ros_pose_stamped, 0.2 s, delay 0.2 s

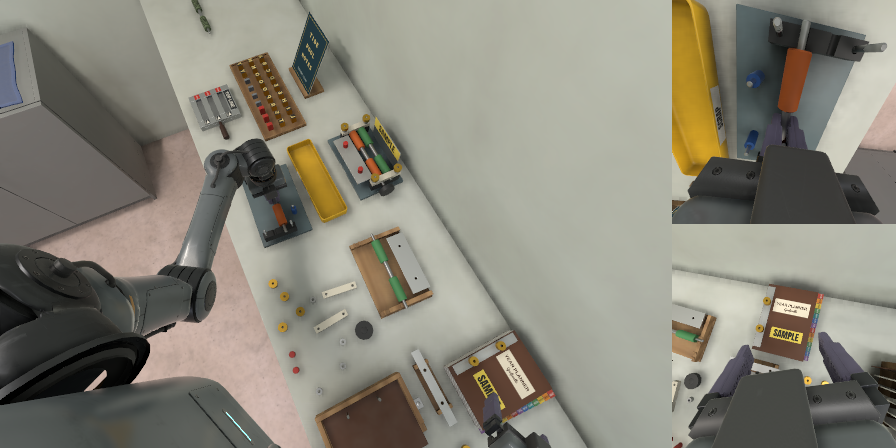R 330 -300 202, 57 0 -82, 0 -100 0, 94. L 391 451 49, 0 0 -100, -90 44 0, 11. Base. Head 42 69. Camera 202 37 902, 27 24 -93, 66 -75 0
right_pose: {position: {x: 0.3301, y: -0.2999, z: 0.2017}, orientation: {x: 0.954, y: 0.000, z: 0.300, w: 0.001}}
right_gripper: {position: 0.0940}
left_pose: {position: {x: 0.3906, y: 0.4506, z: 0.0488}, orientation: {x: -0.530, y: 0.848, z: -0.001, w: 0.000}}
left_gripper: {position: 0.0112}
base: {forward: 0.0000, left: 0.0000, turn_left: 0.000}
head: {pan: 0.725, tilt: 1.200}

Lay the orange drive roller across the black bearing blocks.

right_pose: {position: {x: 0.3303, y: -0.3000, z: 0.2018}, orientation: {x: 0.954, y: 0.000, z: 0.300, w: 0.001}}
left_pose: {position: {x: 0.3901, y: 0.4499, z: 0.0485}, orientation: {x: -0.530, y: 0.848, z: 0.000, w: 0.001}}
left_gripper: {position: 0.0222}
